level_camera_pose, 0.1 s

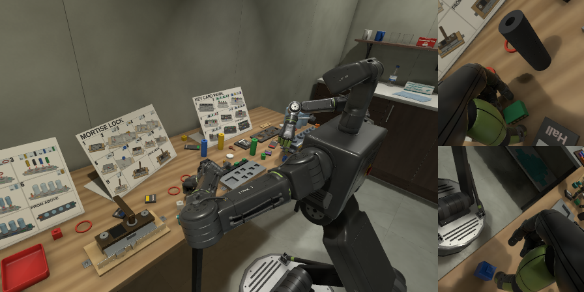R 405 622 1085, 0 100 0, -38 0 -92, 26, tips 15 18 124, 15 76 126, 6 43 74, -10 40 66, -21 39 60. L -51 688 758, 1 100 1, 70 0 -72, 25, tips 15 -19 125, 15 -75 125, 6 -44 74, -10 -41 65, -22 -40 58. Base. Camera 703, 3 50 87, 100 -7 0
R601655521500600500462500408026t500500500i500500500m500500500r500500500l500500500 L487672440501600501570500428025t500500500i500500500m500500500r500500500l500500500 B500500500

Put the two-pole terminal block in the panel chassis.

R601655521500600500462500408034t500493502i501508501m499503514r500500499 Lr500500501
